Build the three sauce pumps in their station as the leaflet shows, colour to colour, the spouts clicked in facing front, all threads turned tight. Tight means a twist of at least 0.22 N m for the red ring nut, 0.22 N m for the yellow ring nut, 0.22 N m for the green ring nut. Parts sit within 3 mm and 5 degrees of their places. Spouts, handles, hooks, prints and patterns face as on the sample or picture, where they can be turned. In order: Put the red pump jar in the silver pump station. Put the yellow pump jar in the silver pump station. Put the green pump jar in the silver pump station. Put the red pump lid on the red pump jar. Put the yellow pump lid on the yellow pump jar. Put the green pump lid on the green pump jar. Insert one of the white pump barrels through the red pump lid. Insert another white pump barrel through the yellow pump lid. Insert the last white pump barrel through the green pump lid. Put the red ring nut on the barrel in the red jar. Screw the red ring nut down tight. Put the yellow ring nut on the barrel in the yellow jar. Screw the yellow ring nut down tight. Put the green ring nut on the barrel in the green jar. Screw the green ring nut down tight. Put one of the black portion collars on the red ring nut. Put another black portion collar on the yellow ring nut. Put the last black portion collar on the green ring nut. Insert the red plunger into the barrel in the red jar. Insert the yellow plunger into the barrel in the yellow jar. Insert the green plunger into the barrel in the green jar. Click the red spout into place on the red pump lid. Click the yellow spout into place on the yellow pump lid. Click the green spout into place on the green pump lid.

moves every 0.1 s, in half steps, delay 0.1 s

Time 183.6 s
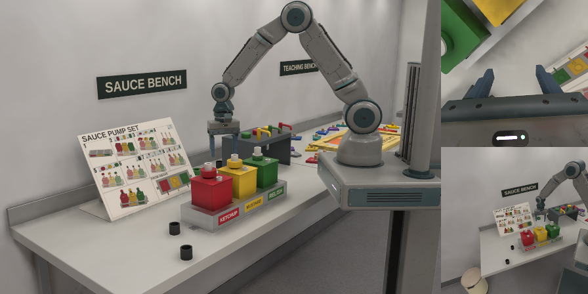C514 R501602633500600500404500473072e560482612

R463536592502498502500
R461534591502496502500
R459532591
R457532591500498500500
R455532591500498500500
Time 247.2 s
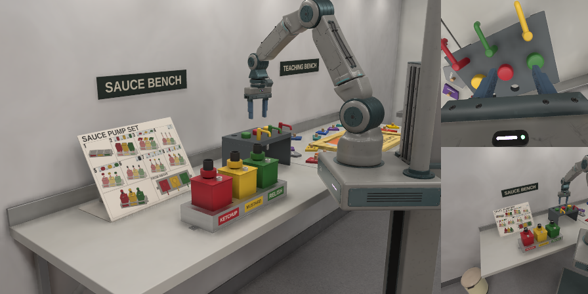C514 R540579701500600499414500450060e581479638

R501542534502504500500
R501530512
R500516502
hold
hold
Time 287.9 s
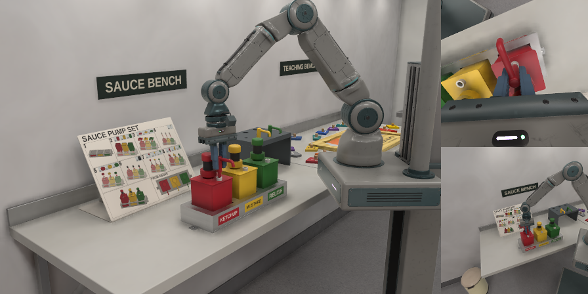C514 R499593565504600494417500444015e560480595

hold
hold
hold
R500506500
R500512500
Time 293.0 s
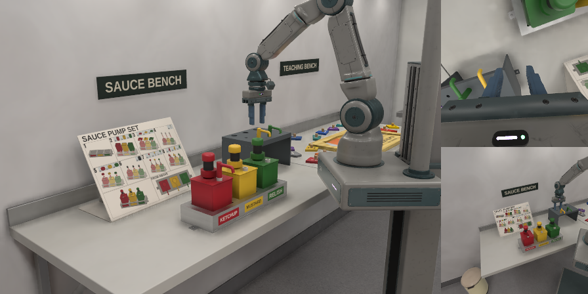C514 R536576659501600499418500443040e594466616

R516506602
R516510587502498502500
R511516563
R507520541502500500500
R503514518
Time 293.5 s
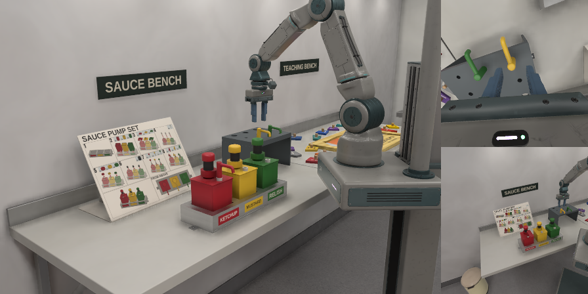C514 R540580682500600500418500442040e589471628

hold
hold
hold
R498520500
R498540500
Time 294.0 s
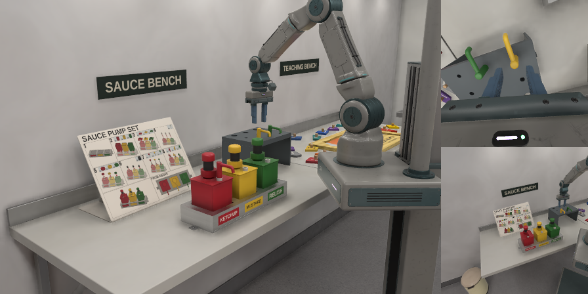C514 R540580682500600500418500442040e589471629

R500556500
R500558500
R500552498
R500540500
R500522500
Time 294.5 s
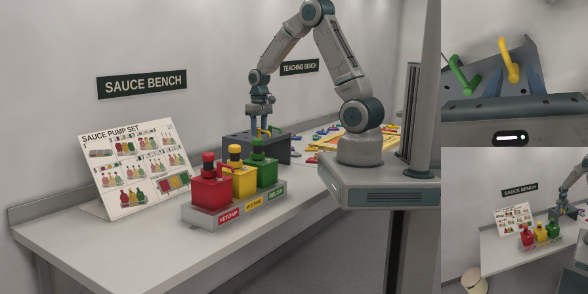C514 R539594682500600500418500442040e584475634

hold
hold
R500500500500500500460
hold
hold
hold
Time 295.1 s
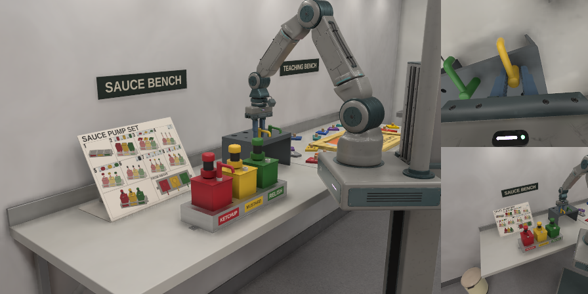C514 R539596682500600500418500442016e583476635

hold
R500492500
R500482500
R500472498
R500460496
R496440478
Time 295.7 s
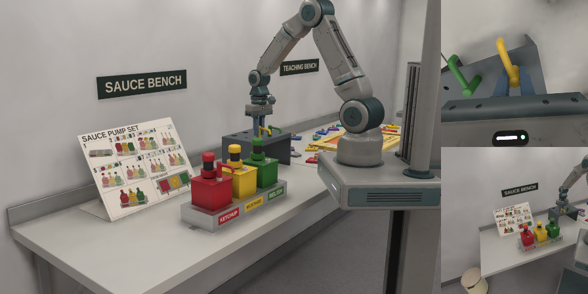C514 R539592682500600500418500442015e585474632

R489426453
R484432423498500500500
R481450402
R478468394496500498500
R476476392
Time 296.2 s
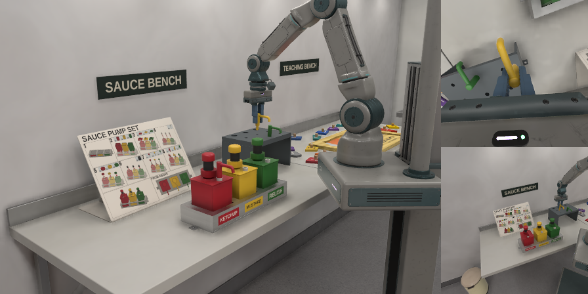C514 R536576665500600499418500442015e593467618

R476480392496500498500
R478480390
R478480390498500498500
R476478390498500498500
R476478392496500498500
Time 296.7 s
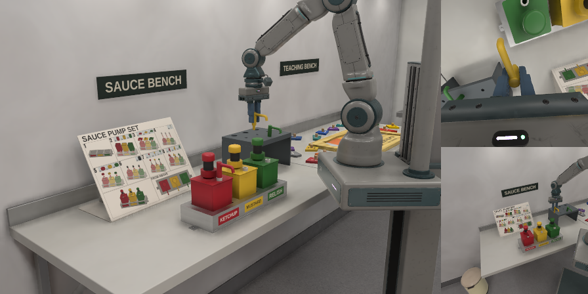C514 R531571639502600498418500442015e597465609

R476480392
R476480392496500500500
R476482390
R476492392496500498500
R478510396
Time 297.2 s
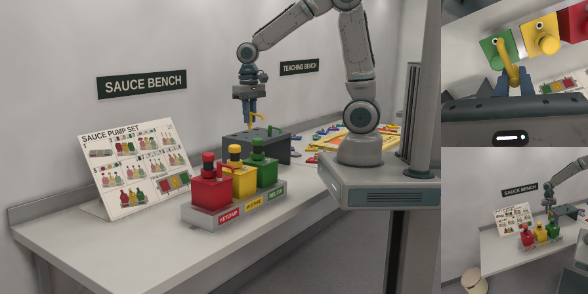C514 R524566608503600496418500443015e598464602

R480544412
R485572431498500500500
R491586457e439518513
R496584480e443520516
R498568496
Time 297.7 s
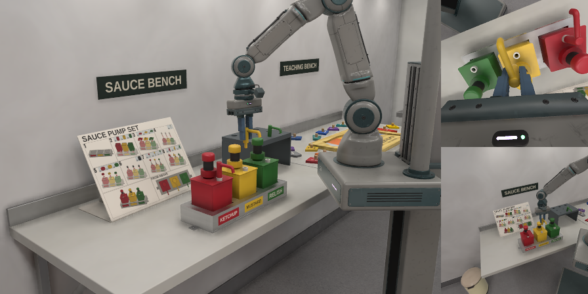C514 R520578590505600495418501442015e588467602

R500548498
R500524500
hold
hold
hold
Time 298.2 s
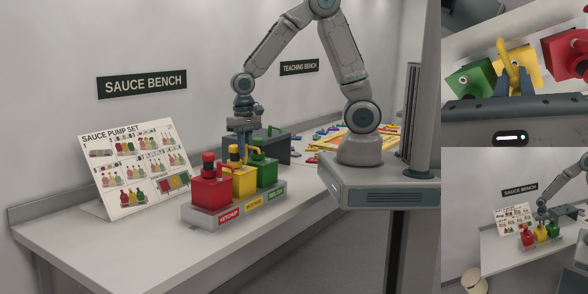C514 R520589589504600494418500443015e581469604

R500510500
R500518502498502500500
R500520502
R498516502
R500516500
